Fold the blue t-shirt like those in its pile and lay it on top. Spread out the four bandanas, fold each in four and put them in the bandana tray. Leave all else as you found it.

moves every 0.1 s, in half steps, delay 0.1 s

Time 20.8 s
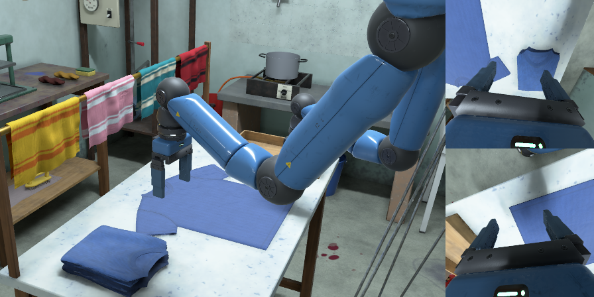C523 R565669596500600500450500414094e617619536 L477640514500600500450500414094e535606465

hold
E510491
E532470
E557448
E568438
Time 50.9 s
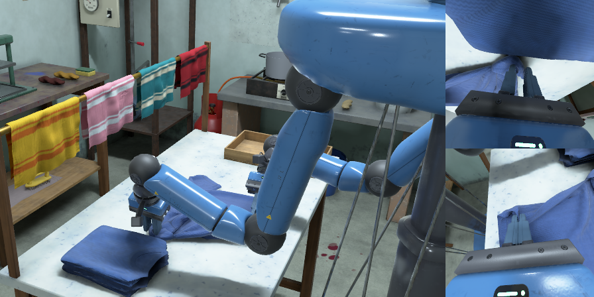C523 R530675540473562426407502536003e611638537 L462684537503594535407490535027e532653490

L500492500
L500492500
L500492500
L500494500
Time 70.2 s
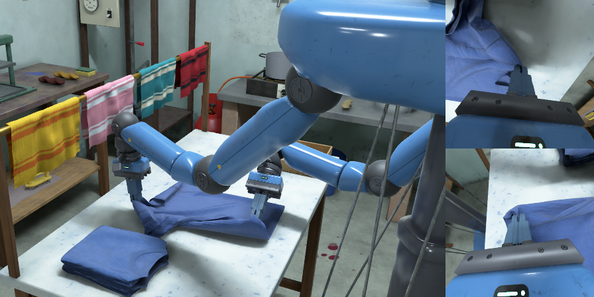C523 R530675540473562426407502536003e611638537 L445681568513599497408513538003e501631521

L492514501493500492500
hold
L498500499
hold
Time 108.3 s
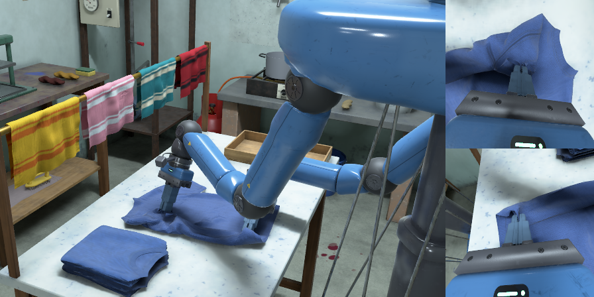C523 R525685538470559425407500538003e609637537 L467684563475592471430503571003e527646516

R506500502500500500511 L504500508500500500511
R511500506500500500525 L506500515500500500525
R512500507 L507500518
R512500507500500500537 L508500516500500500529
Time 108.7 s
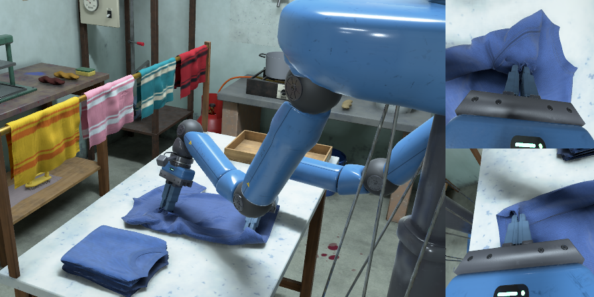C523 R527685538469559425408500538005e610637537 L468684565475592471430503571018e527646517

R511500506 L508498516
R510498507 L506498515
R508498506 L505500514
R508500506 L504500511
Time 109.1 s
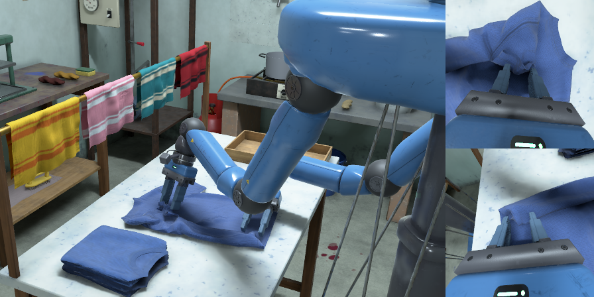C523 R529685540469559425408500538040e611638538 L470684569474592471430503571040e526645519

L504500505
L502500501
hold
L500498500
hold
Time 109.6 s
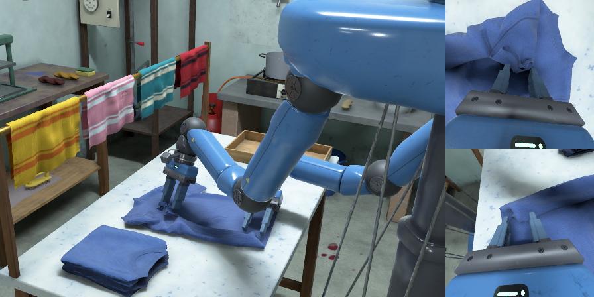C523 R530685541469559425408500538040e612638538 L470684570475592471430503571040e526644520

hold
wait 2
R503494502503500500500 L500494503503500500500
R504486508505500496500 L502486507508498499500
R506478512509500495500 L503478512514496501500
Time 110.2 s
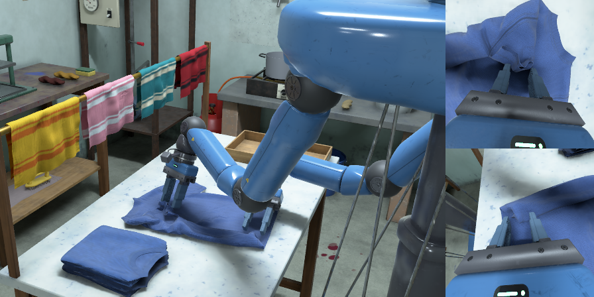C523 R530684541470560426408500538040e612639538 L470683571475593472429502571040e526644520

R508474519515502494500 L504472518518494499500
R512472524518500493500 L504468524521494499500
R512472530519500492500 L505468529521496499500
R513476533520498493500 L506474535518498496500
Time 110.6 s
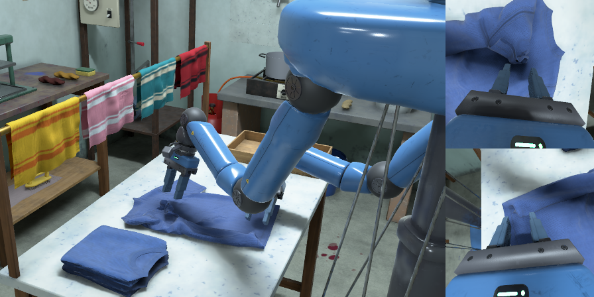C523 R532678546473570434408500539040e613639537 L471677575476596485427492567040e526644519

R513482535520496493500 L508480539516498495500
R515486539520498493500 L510484543518500493500
R517488541521498496500 L511484544518500493500
R515488542524496496500 L513486548515500494500
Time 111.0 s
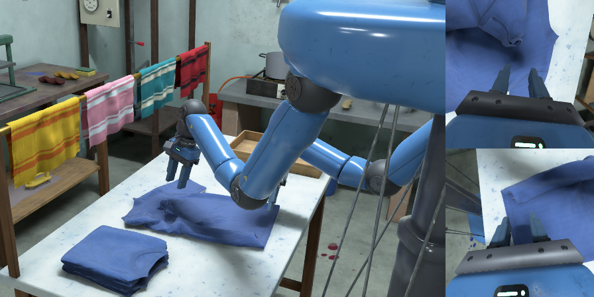C523 R535674554477581446407499537040e612638538 L473673584480598498426486565040e525643522

R516490545524496496500 L515486552513500493500
R516490548524496496500 L514488557513500493500
R517492551524498496500 L516490561513500493497
R517494553524498496500 L518490565512500491500
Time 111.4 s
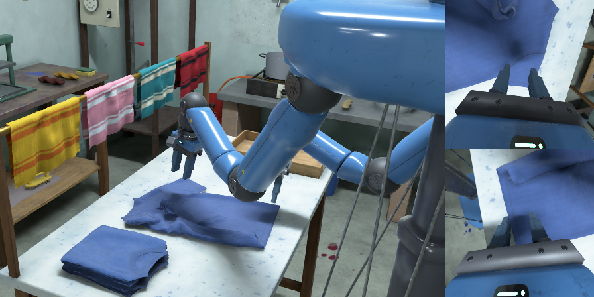C523 R539672565481590461406495534040e612638540 L476670596485599508425484564040e523640526

R518494555524496496500 L517492566510502490500
R518496549524496496500 L518494562509502492500
R514498544521498496500 L517496556507500490500
R512498534516498499500 L514498541505500494500
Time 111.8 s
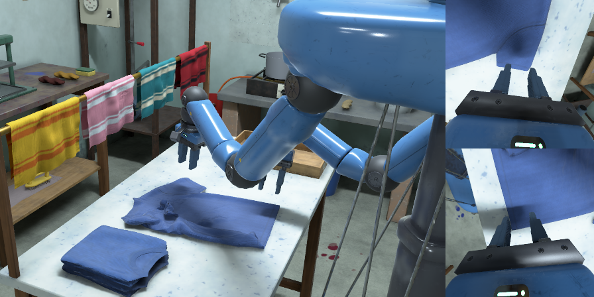C523 R543671576485596477405492531040e612637541 L480669611492599515424485563037e521635534

R507498523510498500500 L509498527504500495500
R504500511506500499500 L505498514
R500500503
R500500500 L500500500
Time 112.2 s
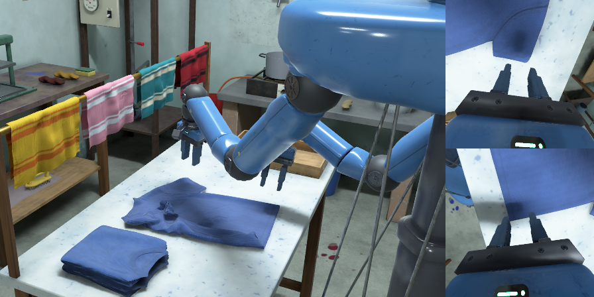C523 R544671581485598483405491530040e612637542 L482668616496598517423486563037e520631538

hold
L500498500500502500500
R501500498501506498500 L500500500499506502500
R503500500501512496497 L499500502499512502500
R504500498501518496500 L499500502496520502500
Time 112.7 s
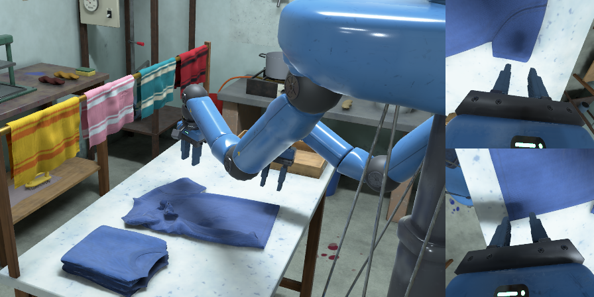C523 R544671581486598484406491533040e612637542 L482669616496599517426486565037e520631538

R506498499501526496500 L498498503495526504497
R506500499502532494500 L498498503495532504500
R506502499503534492497 L498502503495534504500
R506502499503534492500 L496502505495534504500
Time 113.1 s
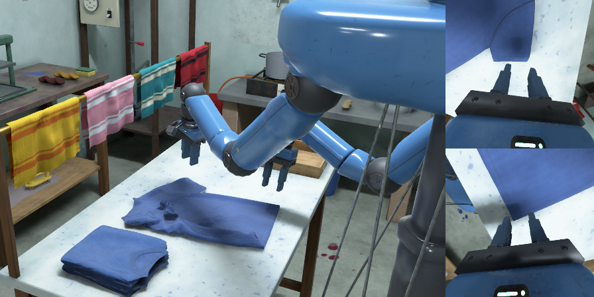C523 R546671581487598488415495552034e613638540 L481669617497599514442487580037e519629540

R506500499502534494500 L496502505494534505497
R507502498502532494500 L498502503494534505500
R507504498502532494497 L498504503495532504500
R506502499502532494500 L498504503495530504500
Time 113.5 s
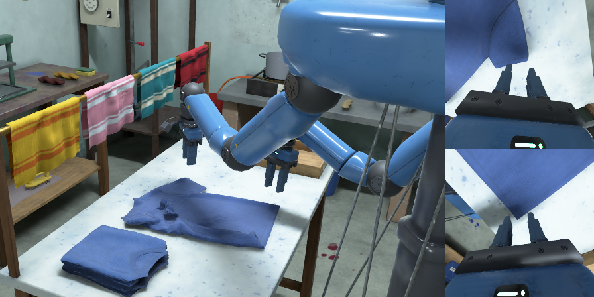C523 R547672581490599493431498572031e613639539 L480670618497599510465490593033e519627542

R506502499502530494500 L498502503495530504500
R506504499502530494500 L499504504495528504500
R506506499501530496500 L498506503496526502500
R506506499501528496500 L498506503496524502500
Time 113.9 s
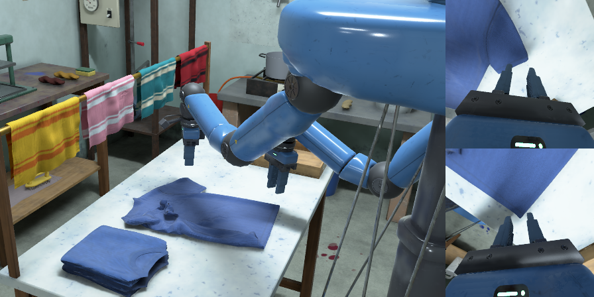C523 R548673580493600497452499588031e613640537 L480671619496600506490493599033e518624545

R503504500501526496497 L498506503498522503500
R503504500501526496500 L499508502498520503500
R503506500501526496496 L499510502496518502497
R504508498501524496500 L499508502496518502500
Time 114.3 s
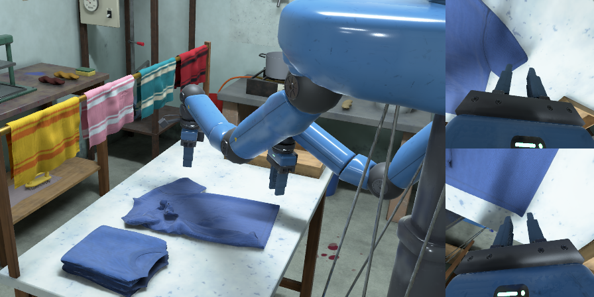C523 R549674581496600498469500595028e613640537 L479673619495600504504496600033e518623545

R503508500501522496500 L499510502498516503500
R503508500501522496500 L499510502499514502500
R503508500501522498500 L499510502497514500500
R503510500501522498500 L499510502499512502500
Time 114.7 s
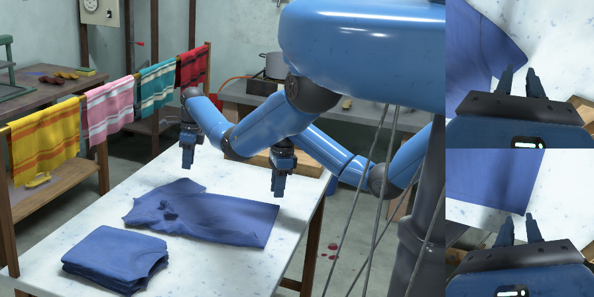C523 R549676580499600500486500599027e613640536 L479675620494600503517498599030e518622546

R503510500501522498500 L500512500499510502500
R503510500501520498500 L500514500499508502500
R501512498500520500500 L499512502499506502500
R501512498498518499500 L500514500
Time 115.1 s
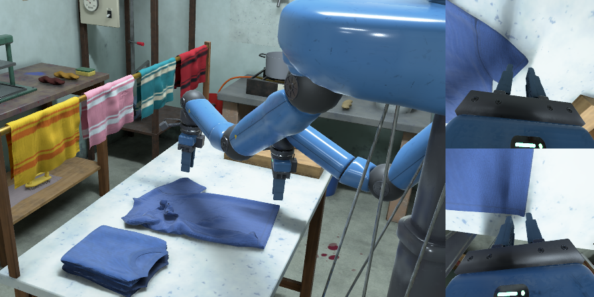C523 R550678580500600500503500600027e613640536 L479678620494600502524499597030e518621547

R503514500498518499500 L500516500500502500500
R500518500500518500500 L500520500500502500500
R500524500500516500500 L500524500
R500530500500514500500 L501530498
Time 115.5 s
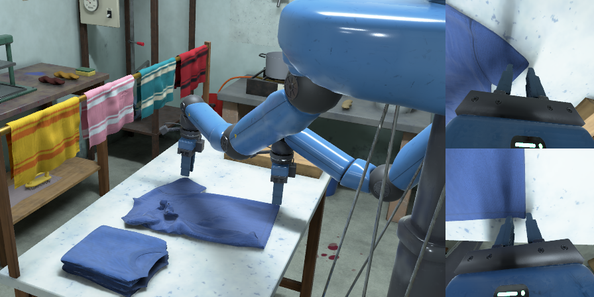C523 R550682580500600500517500599027e614640535 L479682620493600502525500597030e518621547

R500536500502512501500 L501536498
R501530498502508501500 L500530500
R501520498500506500500 L500518500
R500510500500502500497 L500508500
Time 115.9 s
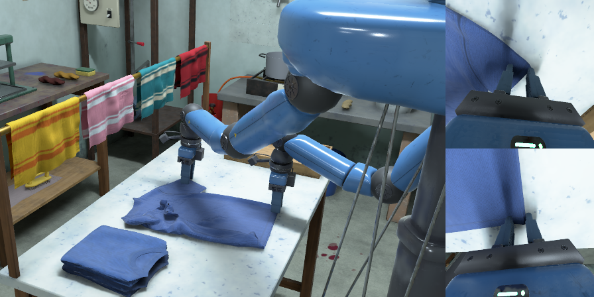C523 R550689580500600500525500597027e615641535 L479689620493600502525500597030e518621548

hold
hold
R500506500501500498496
hold
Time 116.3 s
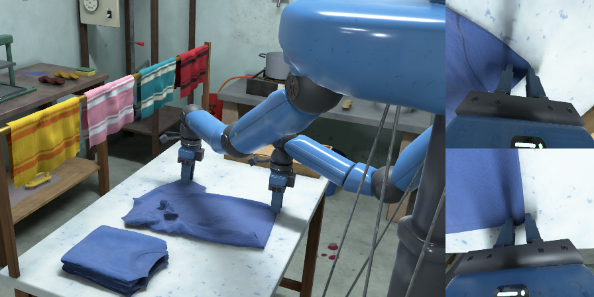C523 R550689580500600500525500597023e615641535 L479689620493600502525500597030e517620548

R502506501500500500503
hold
hold
R502506501501500498497 L500504500500500500493
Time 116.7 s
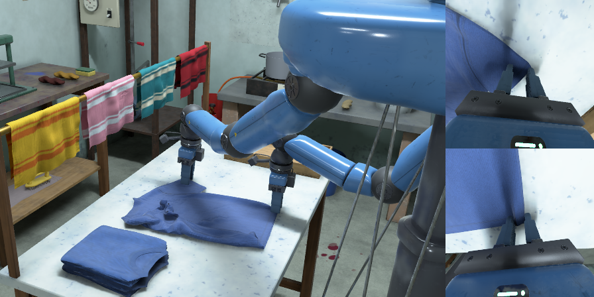C523 R550689580500600500526500597026e615641535 L479689620493600502525500597030e517620548

hold
R500506500
R500508500500500500493
hold
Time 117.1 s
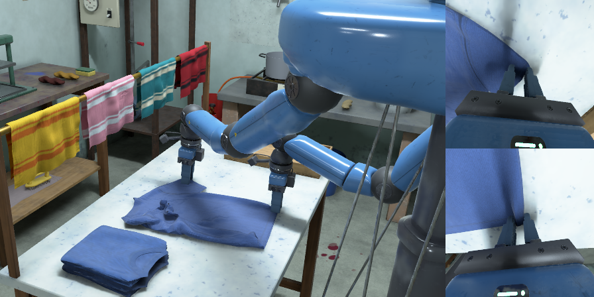C523 R550689580500600500526500597020e615641535 L479689620493600502525500597023e517620548

hold
R502506501501500498495 L500504500500500500494
R500506500 L500504497
R500508497500500500495 L498504496500500500494
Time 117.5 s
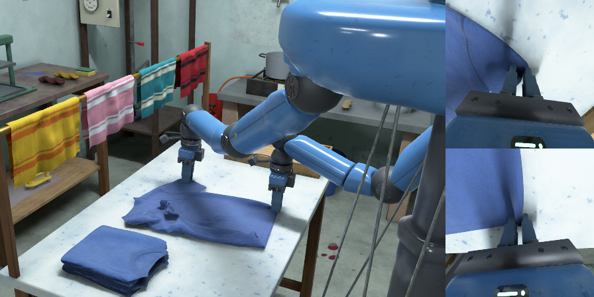C523 R550689580500600500526500597015e615641535 L479689620493600502525500597017e518621547

R499506494 L499504494
R499506494501500498497 L499504494500500500496
R499508494 L498504493
R499508494 L496504492498500499495
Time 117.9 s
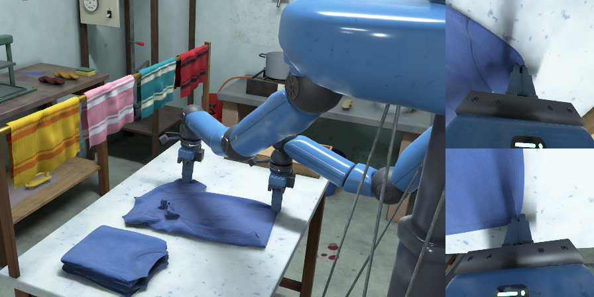C523 R550689579500600501526499597004e615641534 L479689619493600502525500597005e518622547

R499506492 L496504492
R499506492 L498504493
R499508492 L499504492
L499504492
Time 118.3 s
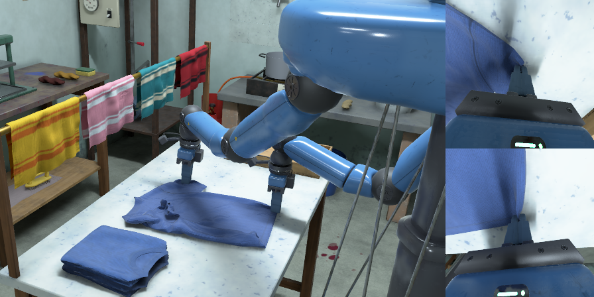C523 R549689578500600501526499597004e615642533 L478689618493600502526500597002e518623545

L498504493
R501508496
hold
hold
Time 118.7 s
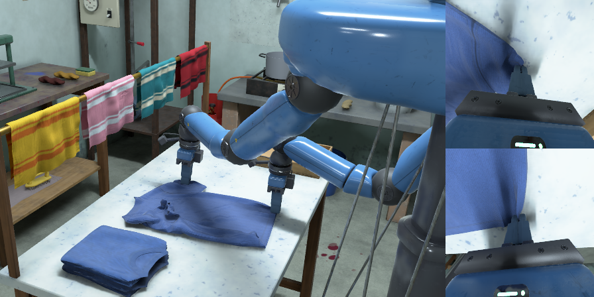C523 R549689578500600501526499597004e615642533 L478689617493600502526500597002e518624545

hold
R501504498498500499500 L500496497501500498500
R501500498 L498486496503500500500
R501494496497500500500 L496472495506500499500
R501488496 L498462493507500498500
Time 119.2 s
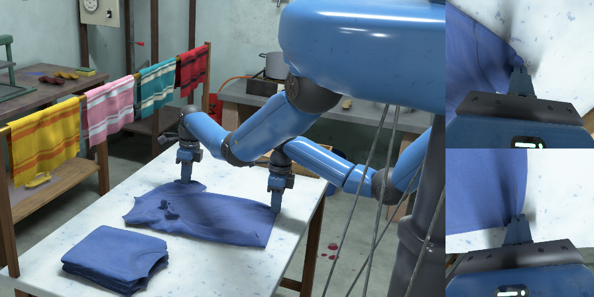C523 R549689578500600500526500597004e615642533 L478688616494600503526499597002e518625544

R501484496497500500500 L499456489507500498500
R499482494496500502500 L498452483508500499500
R498482493496500502500 L496454479510500500500
R497482490496500502500 L494456478510498500500
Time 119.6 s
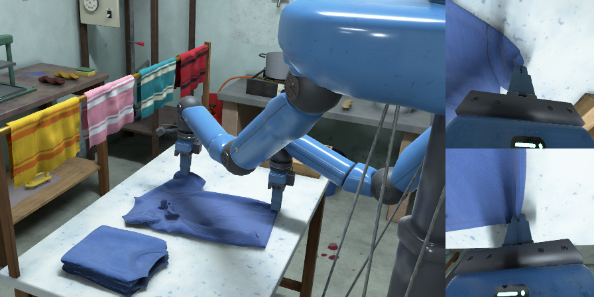C523 R549685576499600497526503596004e615641534 L477677613494599510526491596002e519631537

R496484489495498504500 L491458473510498500500
R497486488493498502500 L491462465509500502500
R498488486493500502500 L491466460510500503500
R497488485493500502500 L489470459510498503500
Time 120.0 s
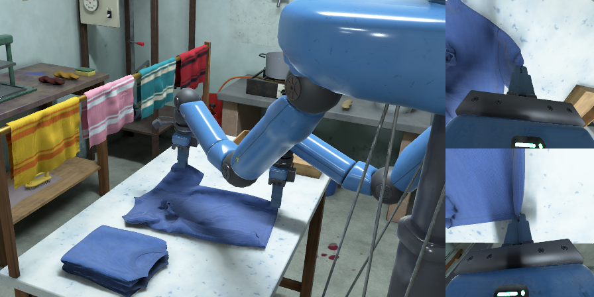C523 R549682574498600494525507597004e615641534 L476669608494598517525485596002e519635533

R497490485493500502500 L489476456509498502500
R495492484493500502500 L489480456510500500500
R496494482492500504500 L487484455510500500500
R495496481492500504500 L486486449510498500500
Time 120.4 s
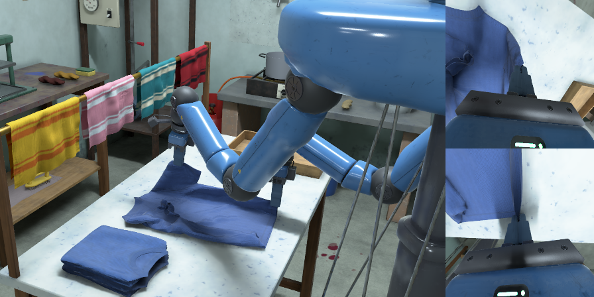C523 R548680571496599489525512596004e615641534 L473663598492596525525478594002e520640524

R495498484492500504500 L487490447511498499500
R496498482490500503500 L486496449511500496500
R497500485490500503500 L487502452512500494500
R495502486493500502500 L487508452513500493500
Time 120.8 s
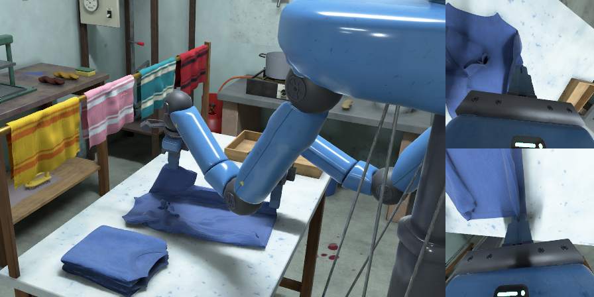C523 R546680566493598481525520595004e615642534 L470661585493594534524468592002e521645513

R498502486493500502500 L487512452513502490500
R498504486492500504500 L487516452514502488500
R497506488492500504500 L488522453513504487500
R497508488493500502500 L489526456514504485500
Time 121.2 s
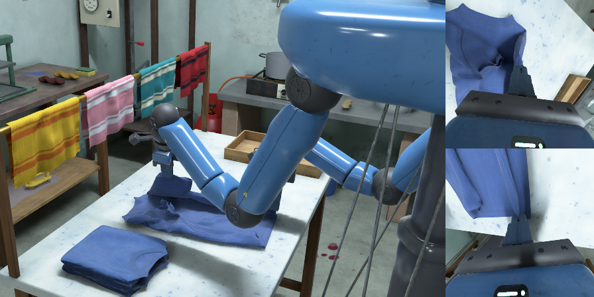C523 R546680564490597476524525594004e616642534 L467663576500590543522458588002e522648506

R496508489495500504500 L491532460512504484500
R497510490496500502500 L491536465511506486500
R499512492494500501500 L492542471510506487500
R499512494496500502500 L494544478507504488500
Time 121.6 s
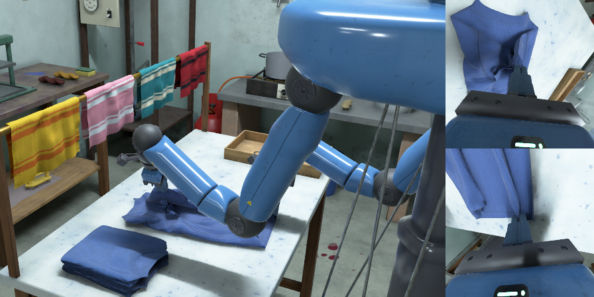C523 R545682561489595472524530592004e616642533 L465670567512585551520448583002e522649499

R500510497496500502500 L495542484506504489500
R500510497496500502500 L497538488503504492500
R498508499 L499530492504502495500
R501506498 L500520497502502497500
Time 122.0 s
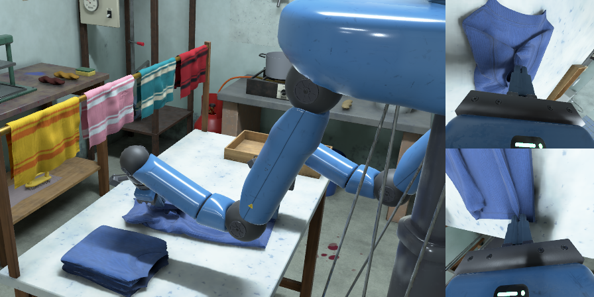C523 R545685560488594469523533591004e617643533 L464680563521582554518443580002e522650497

L501510498
R500500500
hold
hold
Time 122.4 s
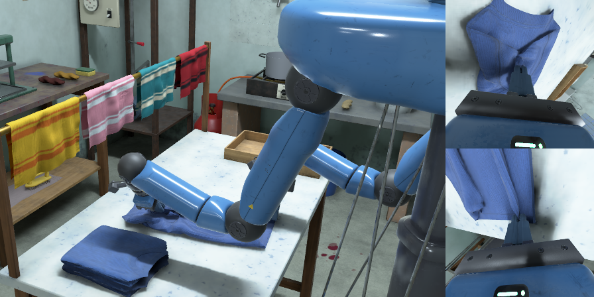C523 R545686560487594469523533591004e617643533 L464683563522581554518442579002e522650497

R500500497497500500500 L497500490
R499500494496500502509 L495498481500500500511
R498498493496500502500 L494498478
R499498492496500502514 L495500481500500500520
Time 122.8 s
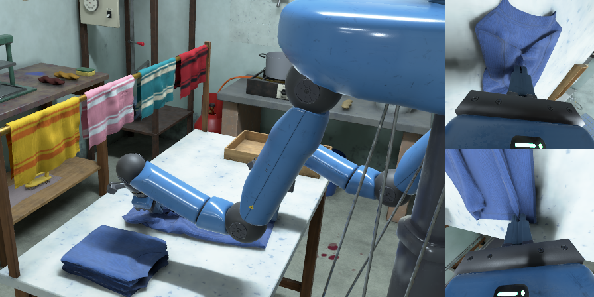C523 R544686559487593467523536591004e617643533 L463683559522581554518442579002e522650496

R498498493496500502500 L496500482
R499498494496500502500 L497500485500500500524
R499498492496500502500 L497498488
R499498489496500502500 L495498486
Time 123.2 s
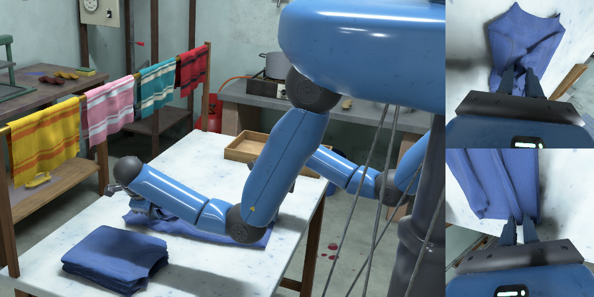C523 R544685558485592464522538590018e617643533 L462683556522581554518442579026e522650495

R497498485493500502500 L495496481502498501500
R496500479490500503500 L494494475
R494498475489500504500 L494492472500498503500
R494496475489502504500 L492488471502498504500
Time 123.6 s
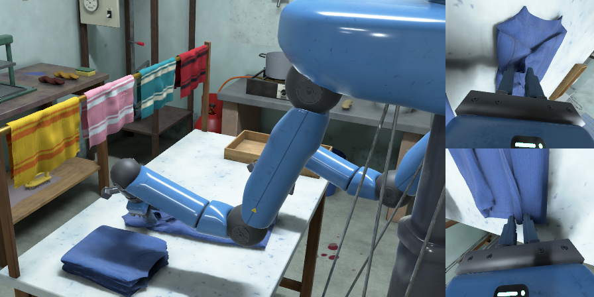C523 R543685554484590459522544587018e618643533 L461682552521581555518441579026e522650493

R494494475488500506500 L494478472502496507500
R494490478488500506500 L495464474503492510504
R497480485489500504500 L494454478504490511500
R497470490490500503500 L496450482506490512500
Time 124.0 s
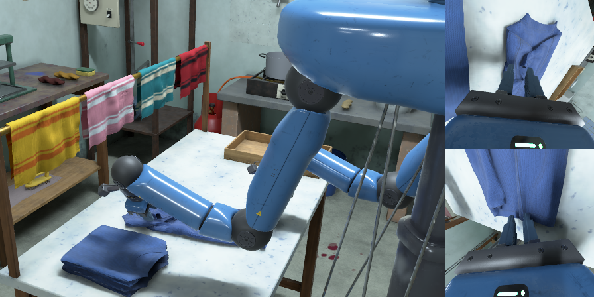C523 R542683549480585451520552583018e619644532 L459676545513581558518441579026e525651491

R498468496493500502500 L499454489504492511500
R498472499495500504500 L499466494502494507500
R500484500 L498482499
L498494499
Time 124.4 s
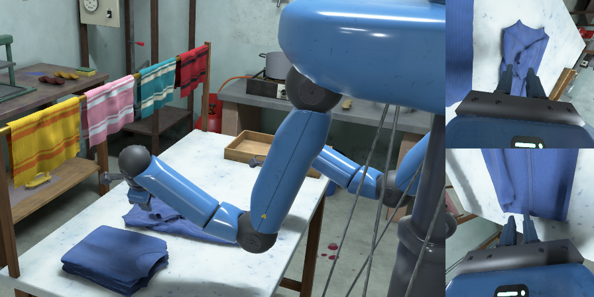C523 R542677548478582447519557580018e618643533 L459667543504580560518440578030e527652489

hold
hold
hold
B501499504
B503498513
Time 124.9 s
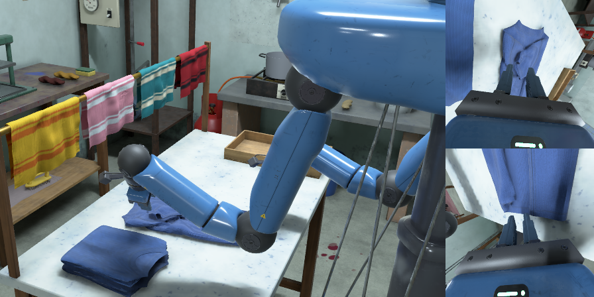C523 R542677548478582447519557580018e618643533 L458667543505580560518440578030e527652489

B505496523
B506494531
B508493539
B510492547
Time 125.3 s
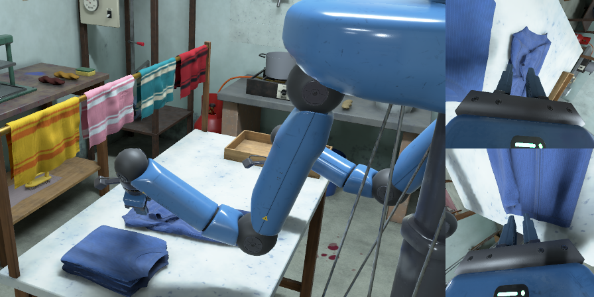C523 R537677546483582445512557581018e614643537 L455667534500580561511440579030e528652485

B512491555
B513489561
B514488566
B515488571
